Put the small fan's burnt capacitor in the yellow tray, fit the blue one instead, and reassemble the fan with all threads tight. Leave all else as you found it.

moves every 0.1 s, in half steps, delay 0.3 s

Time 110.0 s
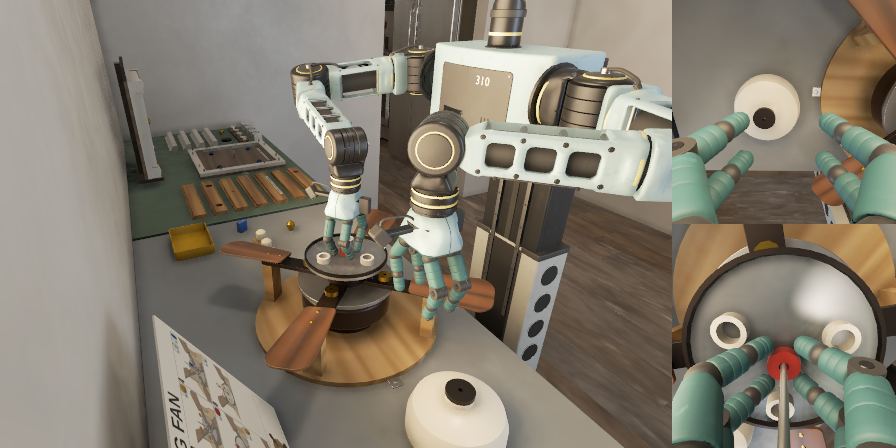C527 R502615447500600500566500575015t519484631i519516631m481516631r481484631e483545520 L530593377500600500457500590055t519536631i519465631m481465631r481536630e603539356

R501500503500630500500
R501500503500630500500e501504498
R501500503500630500500
R501500503500624500500
R501500503500586500500
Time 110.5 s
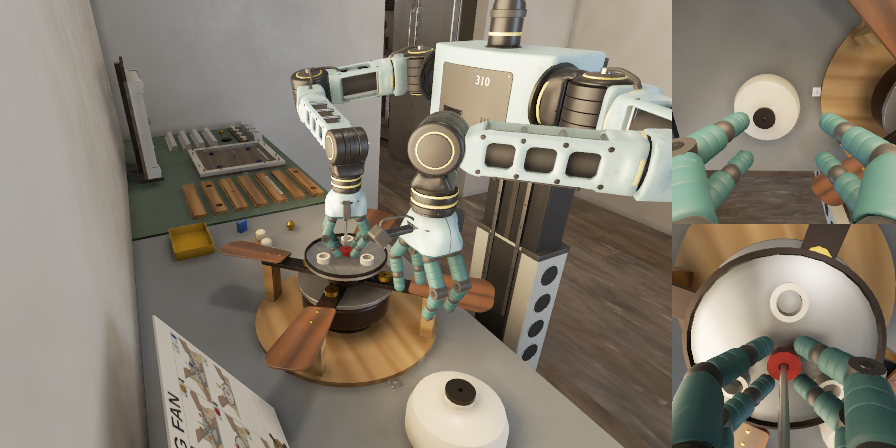C527 R502615447500600500598500481015t519484631i519516631m481516631r481484631e483548520 L530593377500600500457500590055t519536631i519465631m481465631r481536630e603539356

hold
R500500504498512499500
hold
hold
Rt500505500i500495500m500495500r500506500
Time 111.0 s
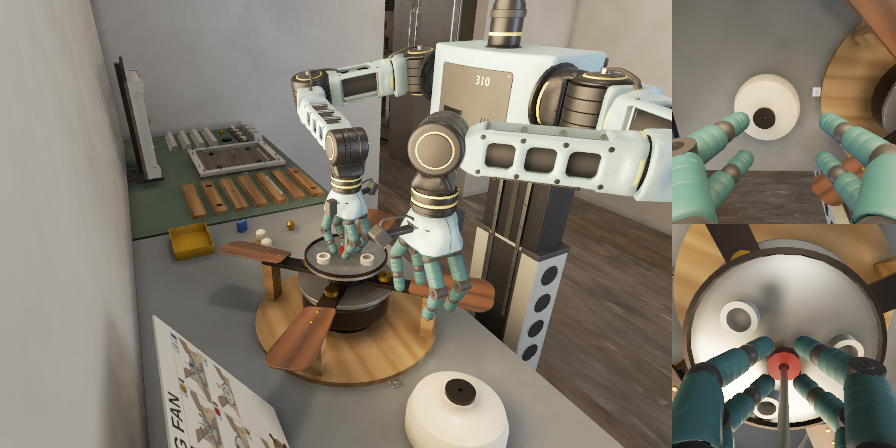C527 R502615447500600500571500430015t519484631i519516631m481516631r481484631e483549520 L530593377500600500457500590055t519536631i519465631m481465631r481536630e603539356

R501500503500498500500
Rt500506500i500495500m500495500r500506500
R501498503500500500500t500506500i500494500m500495500r500506500
Rt500506500i500494500m500494500r500506500
R501500503500492500500t500505500i500494500m500494500r500506500
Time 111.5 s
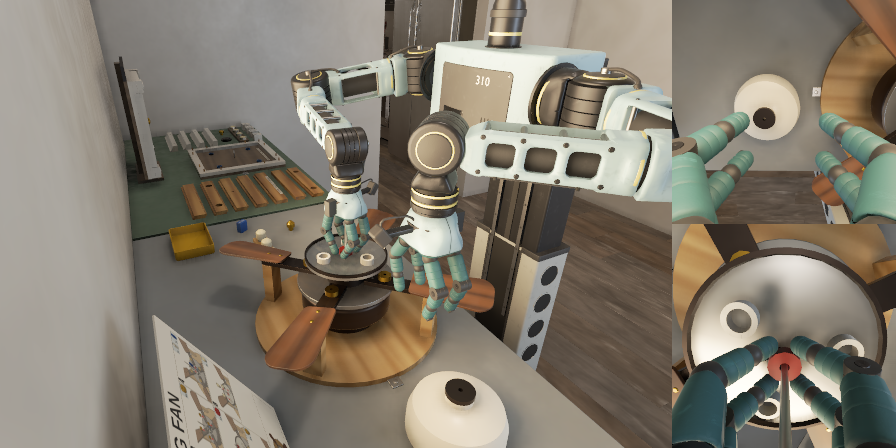C527 R502615447500600500571500430008t519488631i519512631m481512631r481488631e483549521 L530593377500600500457500590055t519536631i519465631m481465631r481536630e603539356

R501500503500454500500t500503498i500496498m500496498r500505498
R501500503500410500500t500509496i500488494m500488494r500513494
R501500503500382500500t500513494i500481490m500481490r500520490
R503498503500372500500t500514493i500479489m500479489r500522488
R503498503500368500500
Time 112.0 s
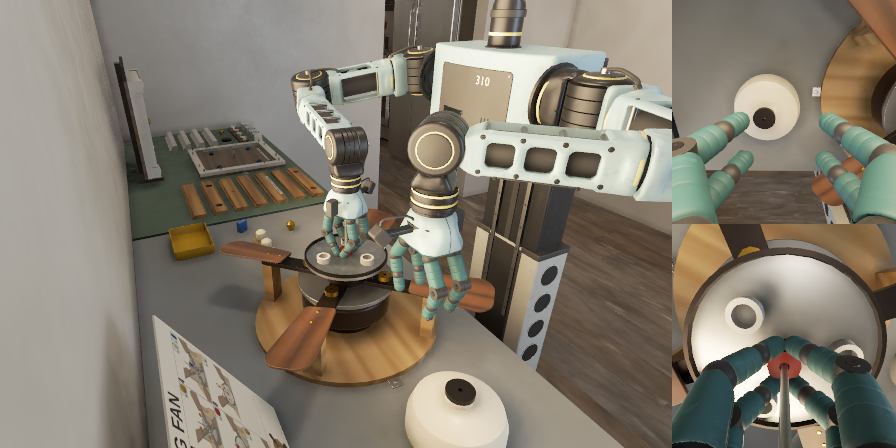C527 R502615447500600500582500443000t519494631i519508632m481508632r481493632e483549521 L530593377500600500457500591055t519536631i519465631m481465631r481536630e603539356

R503498503500368500500t499509495r500519489
R501498503500368500500m500484491
R501498503500368500500
R501498503499368502500
R501498503499368502500e499486497
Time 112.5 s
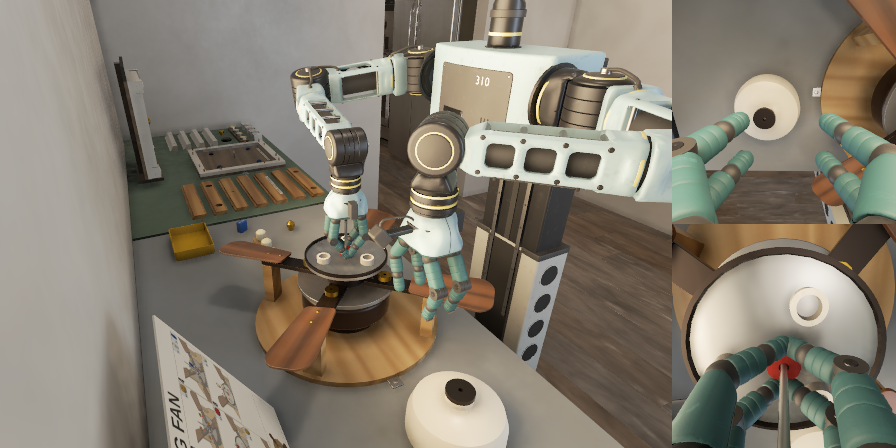C527 R502615447500600500592500540000t520499629i519505631m481503630r481495631e483547520 L530593377500600500457500590055t519536631i519465631m481465631r481536630e603539356

R501498503500368500500
R501496503500370500500
R501496503500370500500
R501498503500368500500
R501498503500368500500
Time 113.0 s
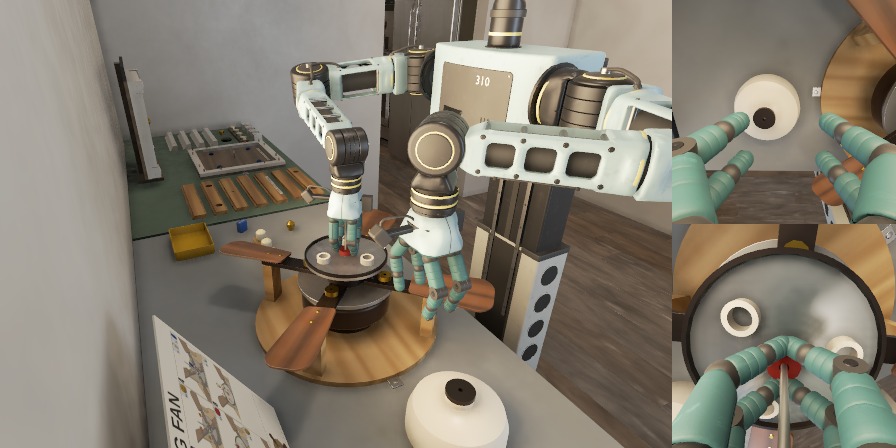C527 R502615447500600500512500599000t520499629i519505631m481503630r481495631e483544519 L530593377500600500457500590055t519536631i519465631m481465631r481536630e603539356

R501496503498368499500
R501498503498368499500
R501498503500368500500
R501496503499368502500e500484496
R501498503500370500500
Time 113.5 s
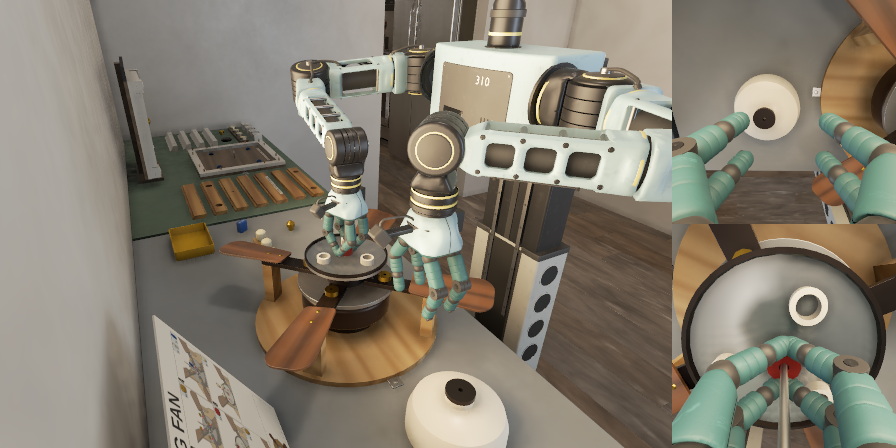C527 R502615447500600500420500560000t520500629i519505631m481503630r481495631e483543519 L530593377500600500457500591055t519536631i519465631m481465631r481536630e603539356

R501498503500370500500
R501496503500368500500
R501496503500368500500
R501498503500368500500
R503498503500368500500
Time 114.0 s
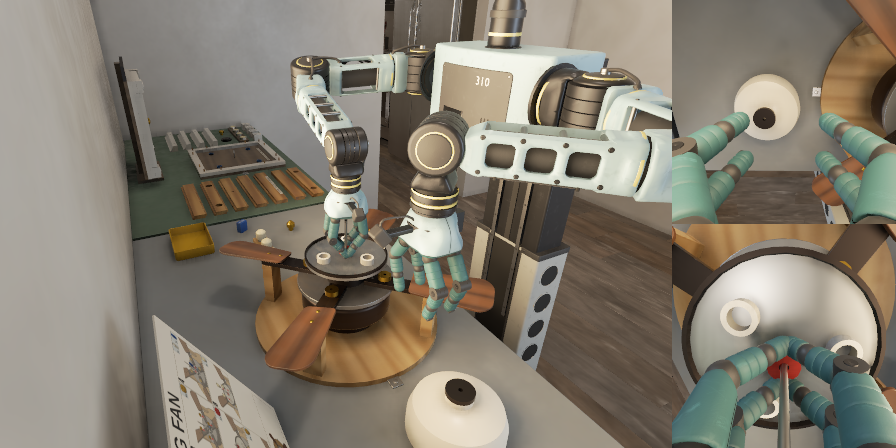C527 R502615447500600500408500462000t520500629i519505631m481503630r481495631e483541519 L530593377500600500457500590055t519536631i519465631m481465631r481536630e603539356

R503496503500376500500
R503498503500416500500
R503498503500458500500
hold
hold
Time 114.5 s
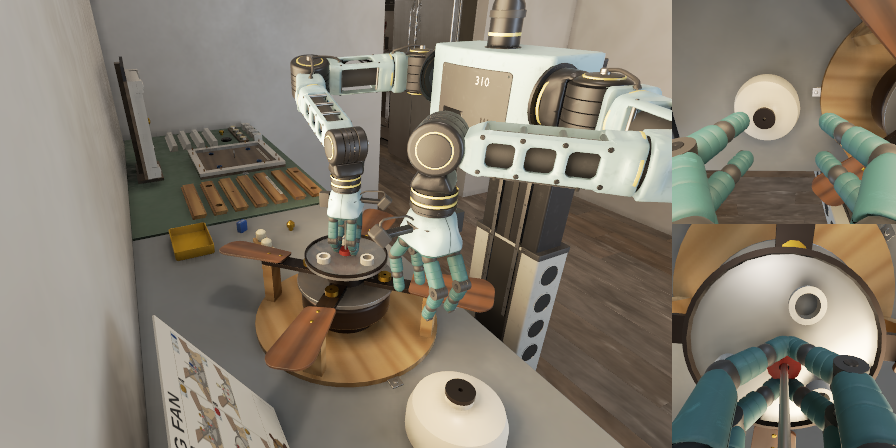C527 R502615447500600500483500401000t520500629i519506631m481503630r481495631e483540519 L530593377500600500457500590055t519536631i519465631m481465631r481536630e603539356

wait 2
Rt499503498i500488493m500491495r500512493
Rt499493501i500500498m500503499r500499498
R503498503500508500500t499486502i500509500m500512501r500490500
R501496503500548500500t499485502i500511501m500512501r500489500
R501496503500592500500t499487502i500511501m500513502r500489501
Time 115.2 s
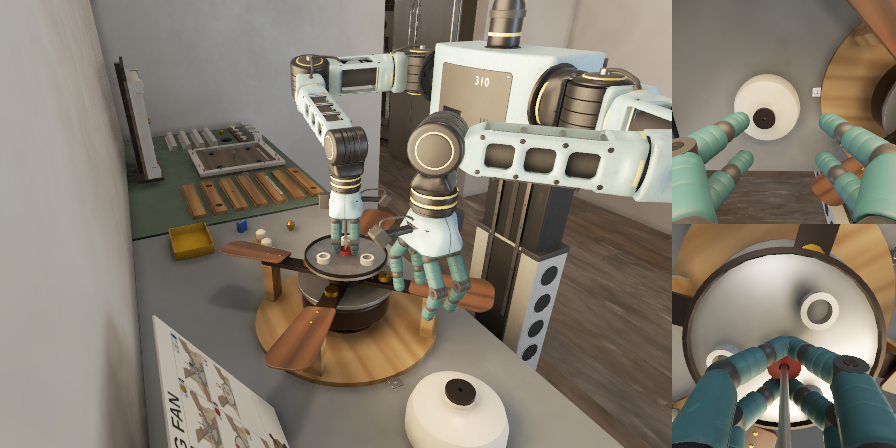C527 R502615447500600500494500400000t520499629i519505630m481503630r481495631e483540518 L530593377500600500457500590055t519536631i519465631m481465631r481536630e603539356

R501498503500620500500t499494501
R501500503500628500500t500499500i500502500m500502500r500498500e500500500
R501500503500630500500t500502500m500499500r500501500
R501500503499632502500i500499500
R501500503499632502500i500499500
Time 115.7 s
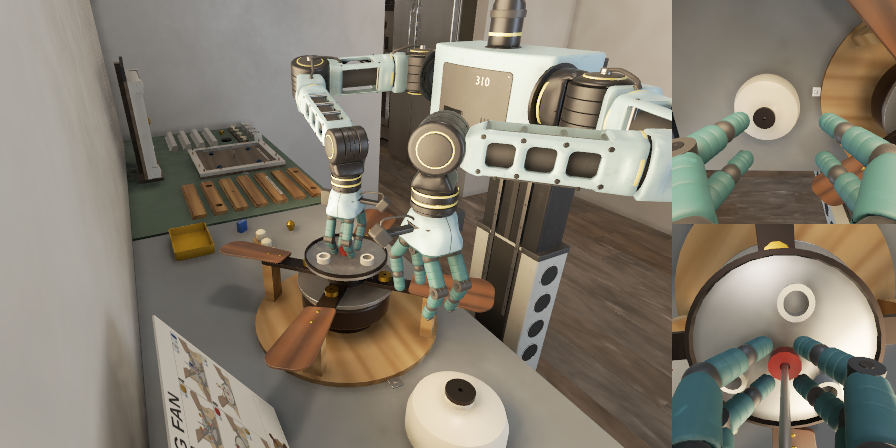C527 R503615447500600500441501419018t518482631i519517631m481517631r481483631e483541519 L530593377500600500457500590055t519536631i519465631m481465631r481536630e603539356

R501498503499632502500
R501498503498632499500
R501498503498630499500
R501500503500630500500
R501500503500630500500e500504500
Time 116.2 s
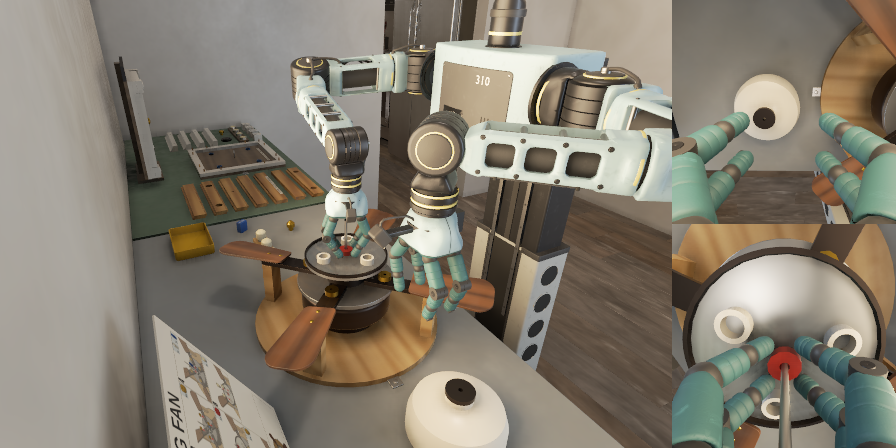C527 R502615447500600500400500500015t519485631i519516631m481516631r481484631e483541519 L530593377500600500457500591055t519536631i519465631m481465631r481536630e603538356

R501500503500632500500
R501498503500632500500
R501498503500632500500
R501498503500632500500
R501500503500630500500
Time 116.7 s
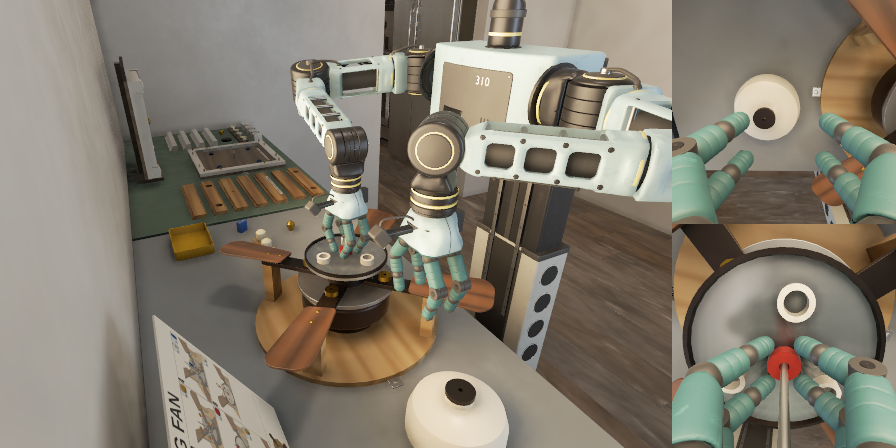C527 R502615447500600500459500591015t519485631i519516631m481516631r481484631e483543519 L530593377500600500457500591055t519536631i519465631m481465631r481536630e603539356

R503500503500630500500e501504498
R501500503500632500500
R501498503500632500500
R501500503500632500500
R501500503500630500500
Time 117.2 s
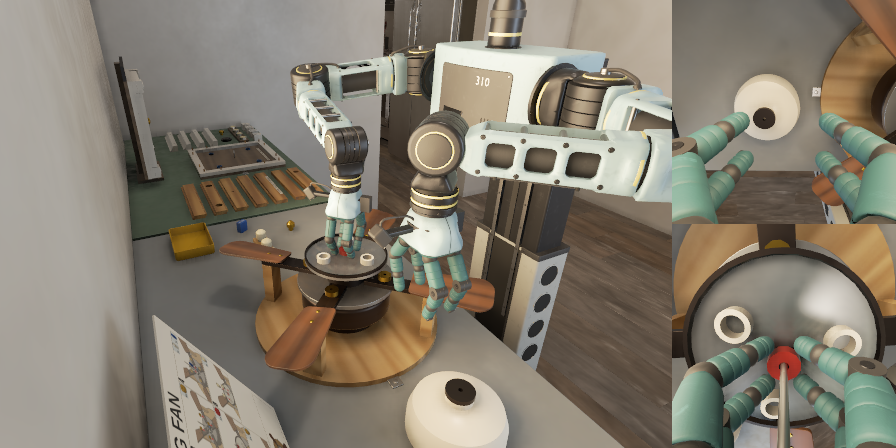C527 R502615447500600500549500587015t519485631i519516631m481516631r481484631e483545520 L530593377500600500457500590055t519536631i519465631m481465631r481536630e603539356

R501500503500630500500
R501498503500632500500
R501498503500632500500e501506498
R500500504500624500500
R500500504498584499500
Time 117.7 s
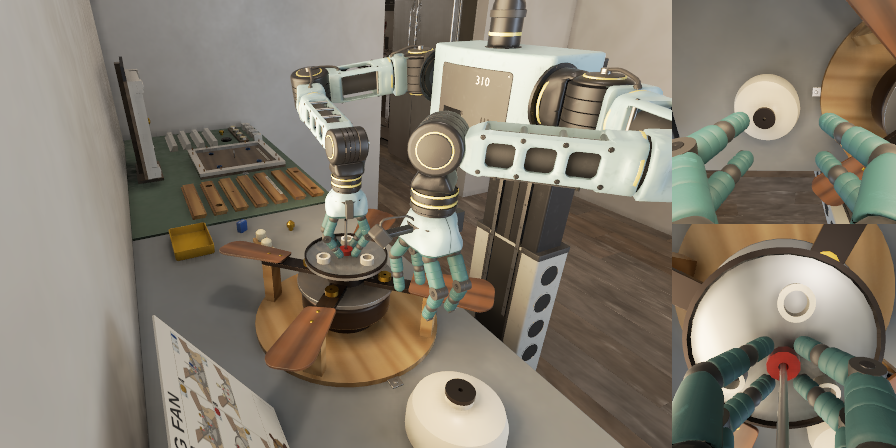C527 R502615447500600500600500491015t519485631i519516631m481516631r481484631e483548520 L530593377500600500457500590055t519536631i519465631m481465631r481536630e603539356

R501500503498540499500
hold
R501498503500502500500
hold
hold
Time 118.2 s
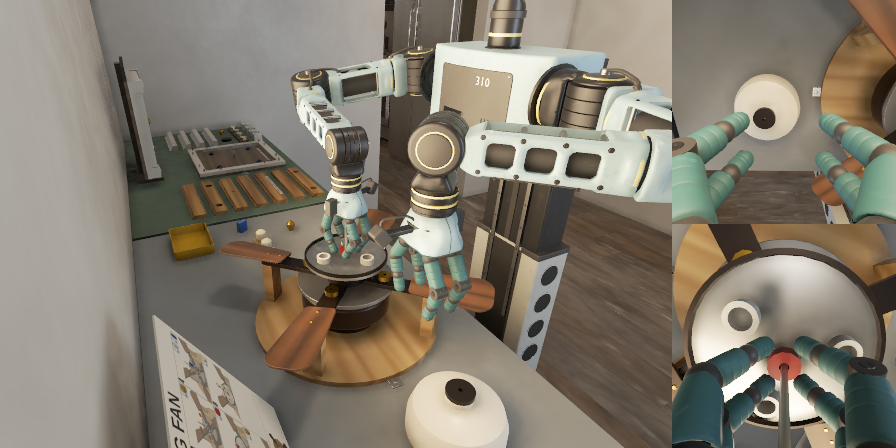C527 R502615447500600500572500430015t519485631i519516631m481516631r481484631e483548521 L530593377500600500457500590055t519536631i519465631m481465631r481536630e603539356

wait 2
Rt500505500i500495500m500495500r500505500
hold
Rt500505500i500495500m500495500r500505500
Rt500505500i500495500m500495500r500505500
Rt500505500i500495500m500495500r500505500
R501500503500492500500t500506500i500495500m500494500r500505500
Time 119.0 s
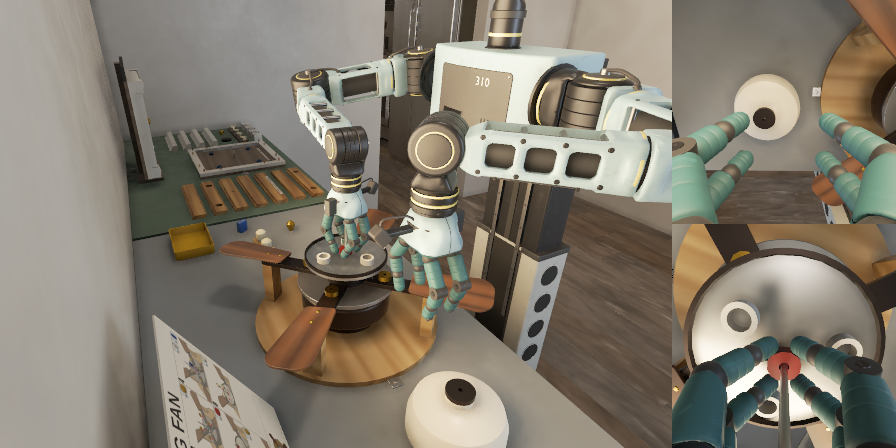C527 R502615447500600500571500430008t519489631i519512631m481512631r481488631e483548521 L530593377500600500457500590055t519536631i519465631m481465631r481536630e603539356

R501500503500454500500i500495500m500494500r500500499
R501500503500410500500t500505498i500494497m500493497r500507497
R501500503500380500500t500508495i500487493m500486493r500514493
R501500503500372500500t500512493i500481489m500481489r500520490
R503498503500370500500m500483490
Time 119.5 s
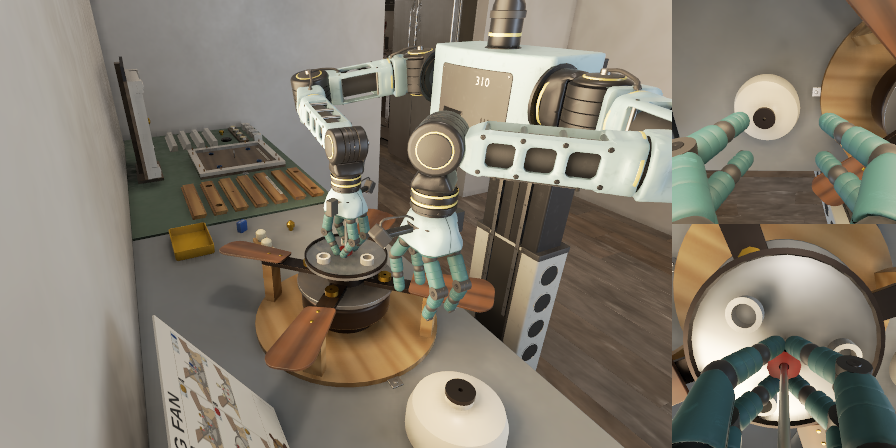C527 R502615447500600500582500443000t519494632i519508632m481508632r481491632e483548520 L530593377500600500457500590055t519536631i519465631m481465631r481536630e603539356

R503498503500368500500t499512494i500481490m500483490r500519490
R501498503500368500500e499486497
R501498503500368500500
R501498503499368502500t499508496
R501498503499368502500
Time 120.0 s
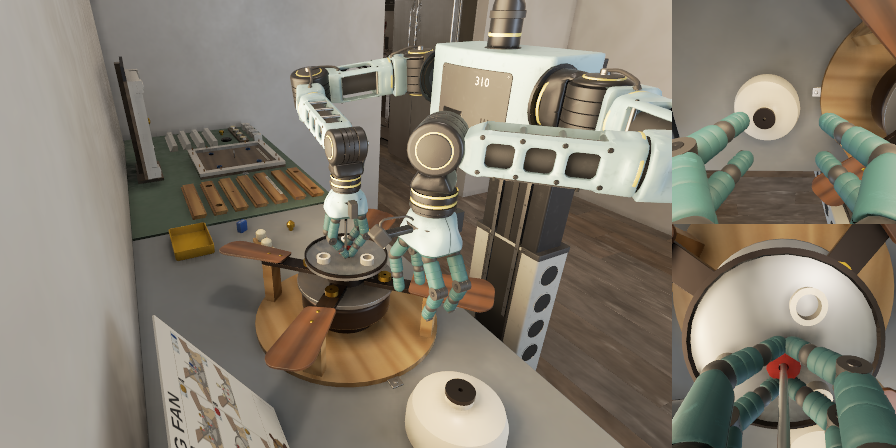C527 R502615447500600500587499549000t519498629i519505630m481505630r481494630e483546520 L530593377500600500457500590055t519536631i519465631m481465631r481536630e603539356

R501498503498368499500
R501498503500370500500
R501498503500370500500
R504498502500368500500
R504498502500368500500
